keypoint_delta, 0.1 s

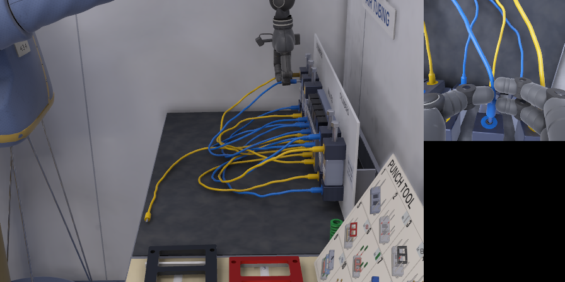R 209 652 1930, 5 100 0, -2 0 100, 0, tips 0 -12 158, 15 9 160, -15 13 160. Base. Camera 821, -1 40 92, 100 3 0

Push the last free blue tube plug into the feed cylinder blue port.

R504503500500500495500501504t500505497i500496497m500496498 B500500500
